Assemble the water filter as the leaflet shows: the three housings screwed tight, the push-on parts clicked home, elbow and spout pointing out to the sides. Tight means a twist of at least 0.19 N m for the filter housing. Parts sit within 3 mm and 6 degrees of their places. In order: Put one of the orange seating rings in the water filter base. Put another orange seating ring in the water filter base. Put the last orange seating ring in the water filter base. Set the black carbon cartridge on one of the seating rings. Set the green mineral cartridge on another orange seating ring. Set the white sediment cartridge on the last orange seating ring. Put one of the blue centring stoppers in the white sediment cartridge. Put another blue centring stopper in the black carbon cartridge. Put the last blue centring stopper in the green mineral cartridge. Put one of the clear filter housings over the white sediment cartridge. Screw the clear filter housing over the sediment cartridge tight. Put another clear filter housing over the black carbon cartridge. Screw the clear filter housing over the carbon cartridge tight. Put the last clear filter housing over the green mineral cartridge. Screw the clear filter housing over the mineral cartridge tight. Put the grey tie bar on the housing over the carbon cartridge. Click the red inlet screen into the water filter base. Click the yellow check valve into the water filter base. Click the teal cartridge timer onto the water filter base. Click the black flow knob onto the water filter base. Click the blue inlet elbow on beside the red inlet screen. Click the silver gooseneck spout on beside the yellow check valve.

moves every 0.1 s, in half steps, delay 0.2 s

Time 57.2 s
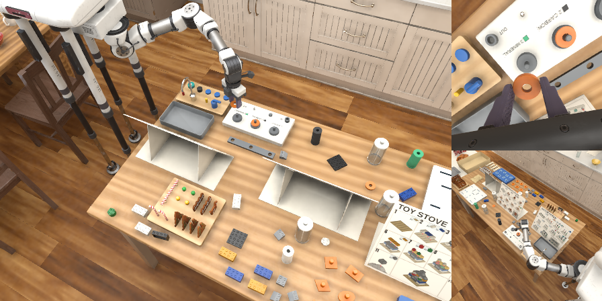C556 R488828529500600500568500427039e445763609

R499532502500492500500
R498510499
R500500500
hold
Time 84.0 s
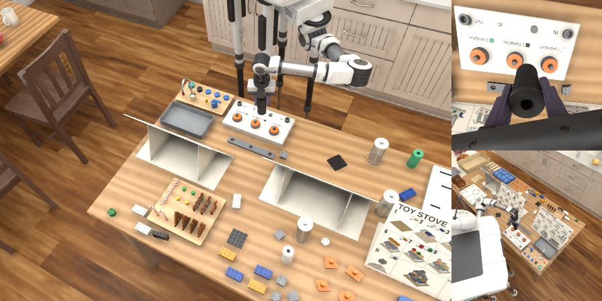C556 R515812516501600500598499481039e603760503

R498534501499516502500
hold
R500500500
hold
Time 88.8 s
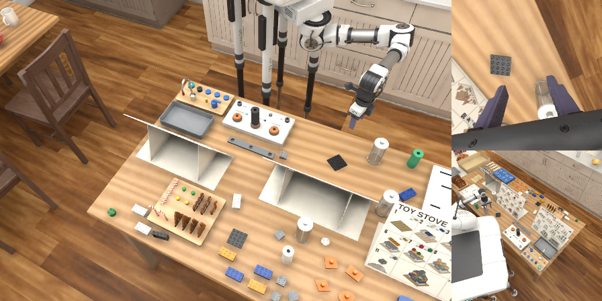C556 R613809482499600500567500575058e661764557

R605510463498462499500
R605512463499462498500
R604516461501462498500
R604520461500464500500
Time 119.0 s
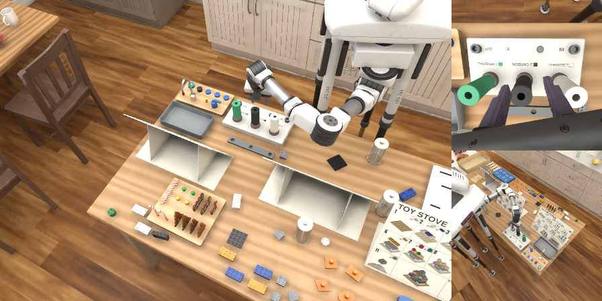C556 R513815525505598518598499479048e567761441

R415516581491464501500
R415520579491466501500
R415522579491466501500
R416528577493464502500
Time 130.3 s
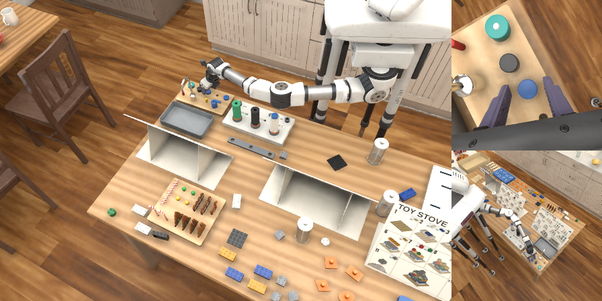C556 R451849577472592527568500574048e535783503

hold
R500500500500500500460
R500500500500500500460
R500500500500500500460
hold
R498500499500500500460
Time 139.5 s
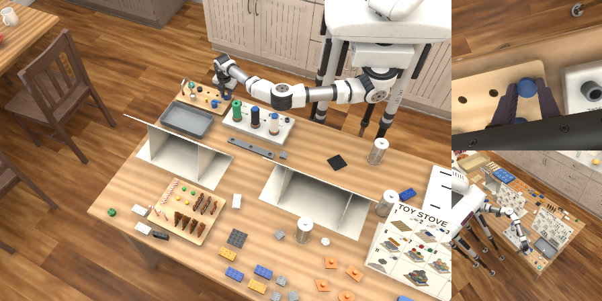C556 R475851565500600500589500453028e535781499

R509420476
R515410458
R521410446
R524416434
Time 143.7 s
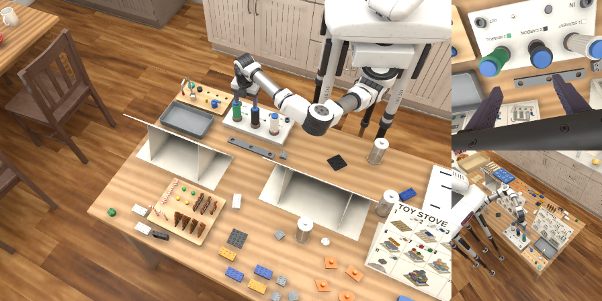C556 R501809514500600500591500460074e562757447

R578482417501476498500
R578484417501474498500
R578486417499472498500e602500447
R579488418499470498500
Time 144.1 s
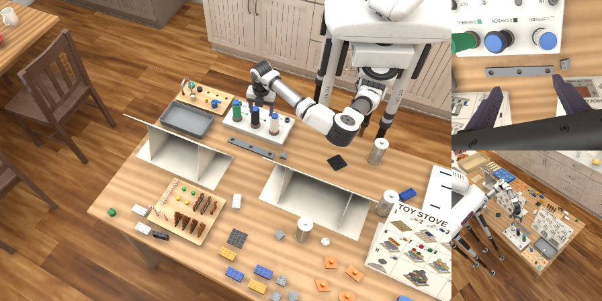C556 R517805497499600500596501473074e580754433

R579490418501468498500
R579490418500466500500
R581490420500464500500
R582492423501462498500
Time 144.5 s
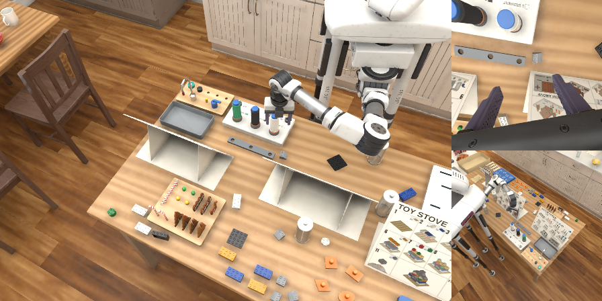C556 R535802478500600500600500497074e609754422

R580494422501460498500
R580496422499458498500
R582496423499458498500
R584498423501456498500
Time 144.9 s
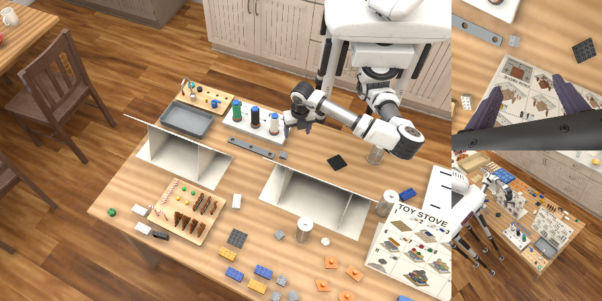C556 R550800464499600501598500521074e628755420

R584498423500454500500
R585500426500452500500
R587502428498450499500e609494548
R587506428499448498500e605478559
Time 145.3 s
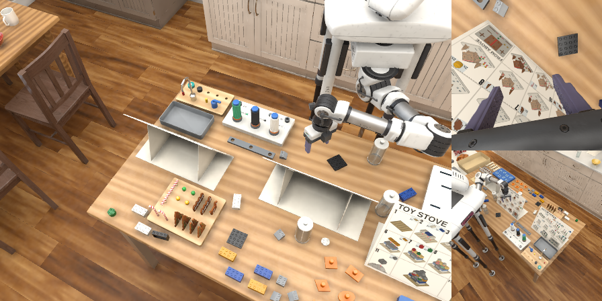C556 R567800448500600501586500551074e653757423

R588508431501446498500e596482563
R590508431500446500500
R591510434500444500500
R593514436498442499500
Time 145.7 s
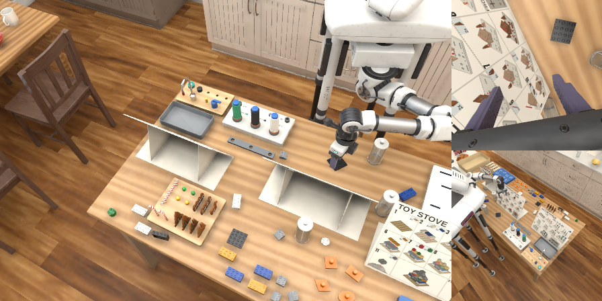C556 R585801433500600501562500579074e674756435

R593518441499440498500
R594522445501440498500
R595526449500438500500
R596532458498438499500
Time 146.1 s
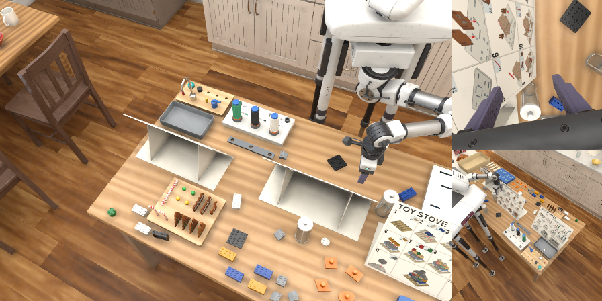C556 R607804418500600500519500598074e692758450

R590536467498442499500
R565540480500458500500
R536538490500476500500
R515524498501490498500
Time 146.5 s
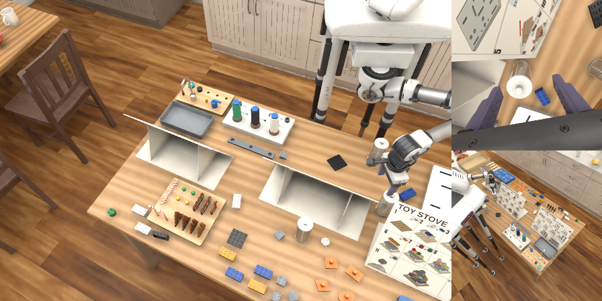C556 R624810411499600500481500598074e700761459

R504508499499496498500
R500500500
hold
R500502500
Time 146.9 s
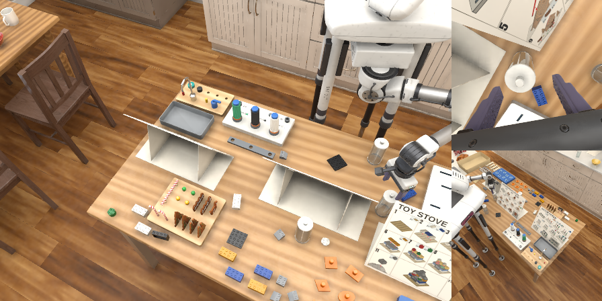C556 R629815410500600500470500595074e702763462

R507514492
R513528483
R511542485
R505552491
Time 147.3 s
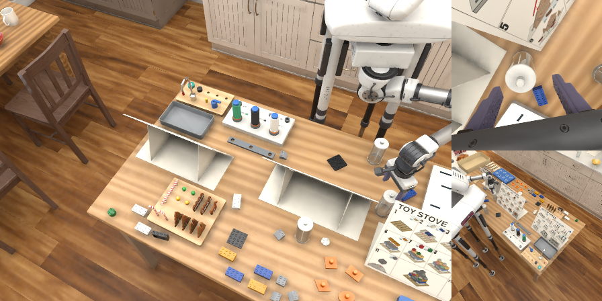C556 R629816409500600500470500595074e702763462

R502556499
R502554501
R500542500
R500530500
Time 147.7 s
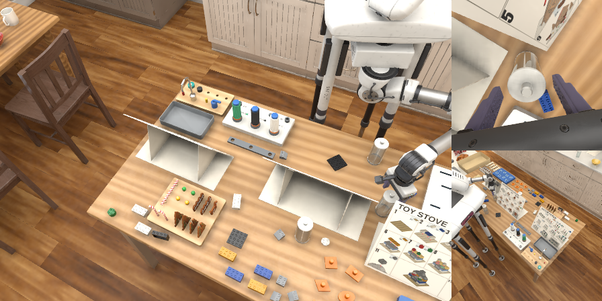C556 R631827407500600500470500595074e703769461

R500516500
hold
hold
hold
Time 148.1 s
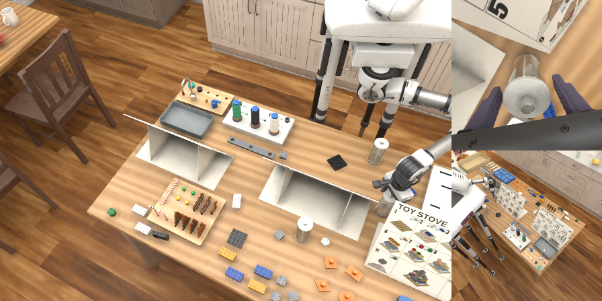C556 R631833407500600500470500595074e703771461

R500500500500500500460
R500500500500500500460
R500500500500500500460
hold
R500500500500500500460
R500500500500500500490
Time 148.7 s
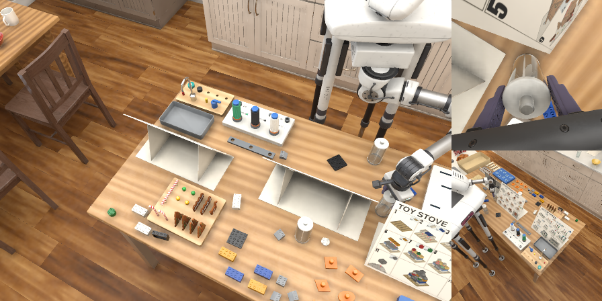C556 R631833407500600500470500595056e703771461

R500500500500500500490
R500500500500500500490
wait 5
R500476500
R500450500
R500420500
R498402499
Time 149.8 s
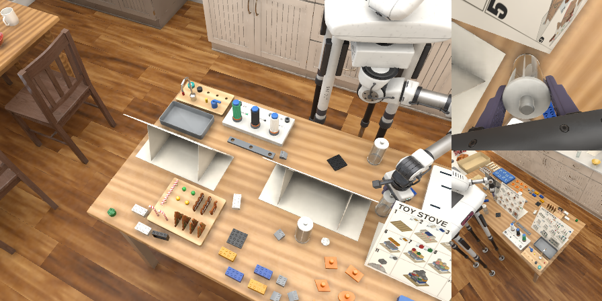C556 R631830407500600500470500595055e703769462

R498388499
R498384499
R498384501
R496384501
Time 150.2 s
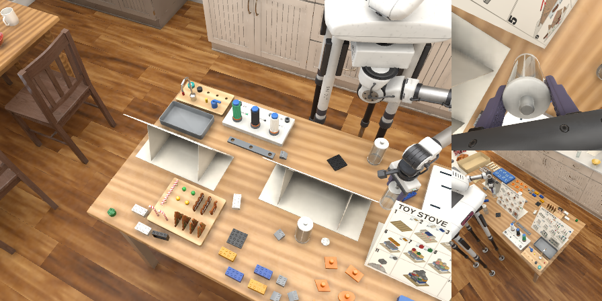C556 R631809407500600500470500595055e701758463

R485386500500502500500
R469390499
R445402502500502500500
R425416504500504500500
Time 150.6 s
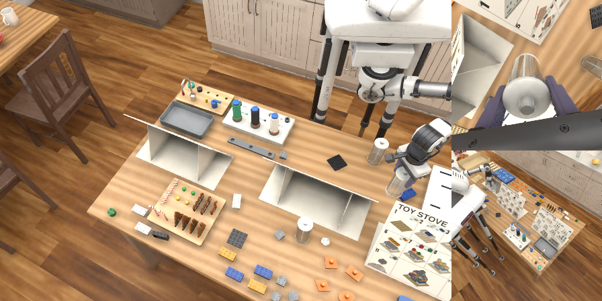C556 R629785407500600500471500596055e696747461

R409436510
R397454515500504500500
R391474523500506500500e433472452
R389486529500506500500e433498440
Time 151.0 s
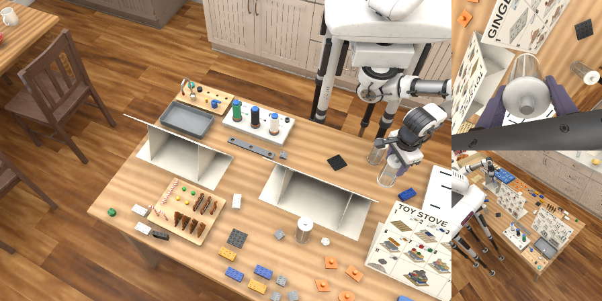C556 R616770408500600500472500596055e687738456

R391494536500506500500e432500442
R393498543e430504443
R394500551499506502500e426504448
R399502557499506502500e425502456
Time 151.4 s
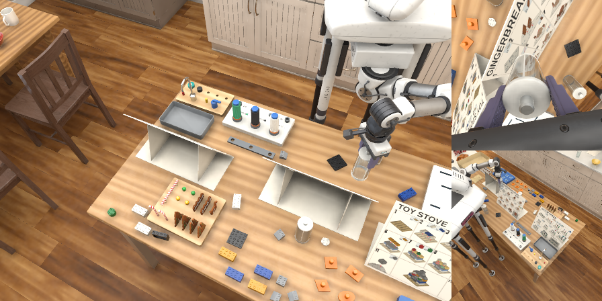C556 R593767414500600500476500597055e673735445

R404500563500506500500e419506457
R406500568502506501500e416500466
R410500575502506501500e419492477
R415498579500506500500e415500476
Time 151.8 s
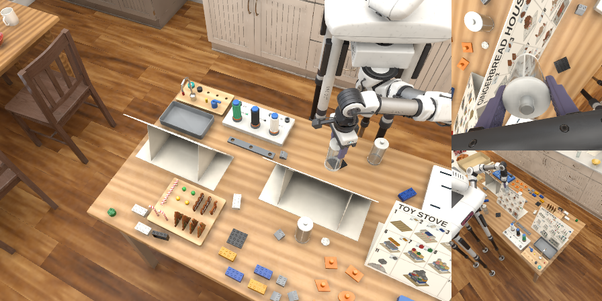C556 R572767425500600500480500598055e657736435

R422498585499506502500e414498480
R425500588499506502500e411504483
R432500594e409502489
R437500598500506500500e411500498
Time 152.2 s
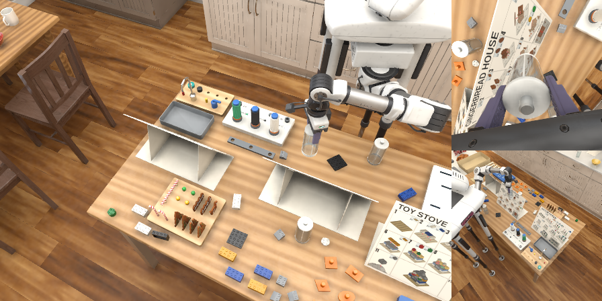C556 R552767443500600500485500599055e634735429

R444500602502506501500e408504499
R451500604502506501500e412500509
R459500609500506500500e410502512
R464502610500506500500e409504516
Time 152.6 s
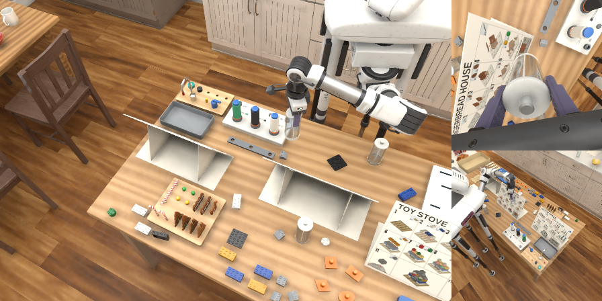C556 R540767461500600500488500599055e620735429

R470510612500506500500e414504520
R477522610e414514520
R487538605500504500500e423518520
R492556594502506501500
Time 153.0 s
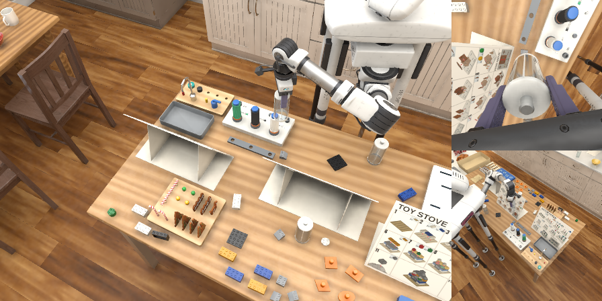C556 R532768487500600500492500600055e596736434

R497576572e445534508
R499588550e449556497
R500582527500502500500e465552491
R501564511e486532492
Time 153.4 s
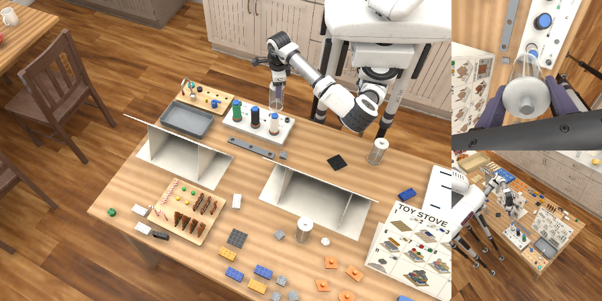C556 R531781505500600500495500600055e584743436

R501534502e498516493
hold
hold
hold
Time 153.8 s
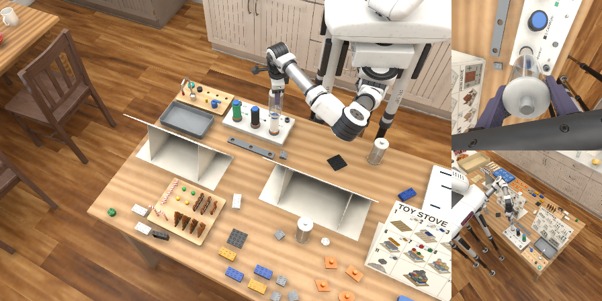C556 R531792507500600500496500600055e582747435

R499510498
R497522497
R499538498
R500550500
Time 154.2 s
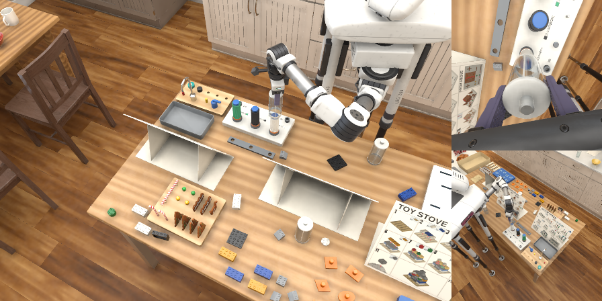C556 R530794507500600500496500600055e582748434

R500556500
R500556500
R500556500
R500556500
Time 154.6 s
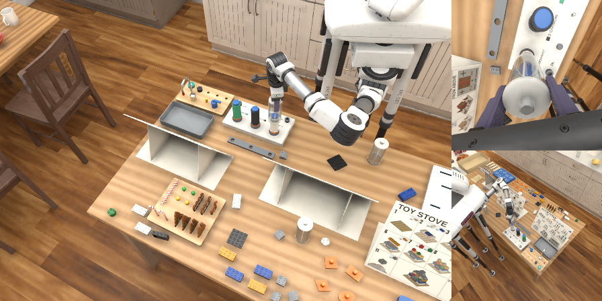C556 R530805507500600500496500600055e581753433

R500552500
R500544500
R500534500e495522494
R500522500
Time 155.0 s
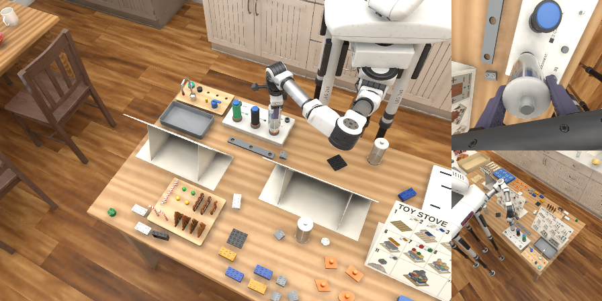C556 R530815507500600500496500600055e580756432

R500512500
hold
hold
hold
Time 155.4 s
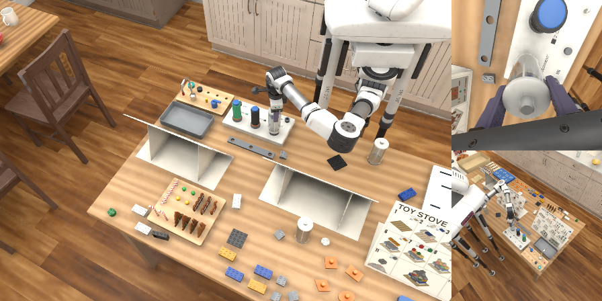C556 R530819507500600500496500600055e579759432

R500506500
R502514501
R502520501
R500518500
R500510500
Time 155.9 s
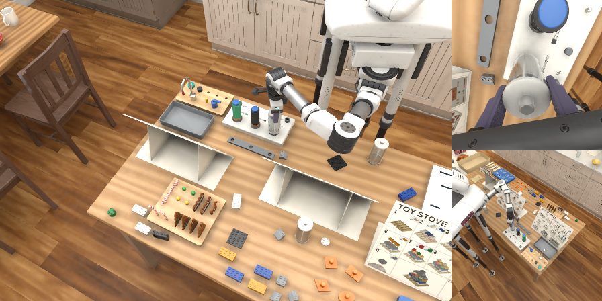C556 R530822507500600500496500600055e579760432

hold
hold
R500502500500544500500
R500502500500590500500
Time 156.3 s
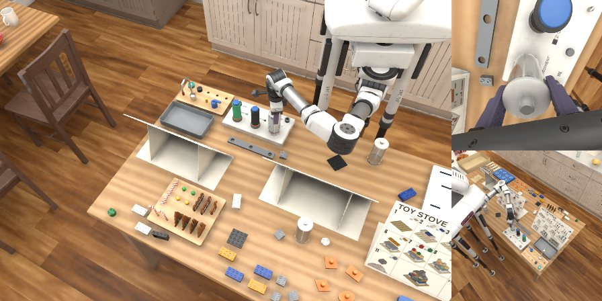C556 R530823507500600500496500600055e579761431

R500502500500612500500
R500502500500614500500
R500502500500614500500
R501502498498616499500
